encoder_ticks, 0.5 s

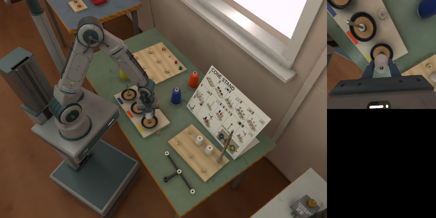R joints -76 29 -34 129 34 30 68, 320 277 112, -1 0 -100, 79 61 -1, 40. Torso joints 496. Base. Camera 787 -326 1236, -30 49 -82, 85 52 0
1184,2382,1661,3519,2433,2393,2816,40,496,0,0,2048

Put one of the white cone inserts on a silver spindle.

1260,2448,1750,3521,2512,2317,2745,30,497,0,0,2048
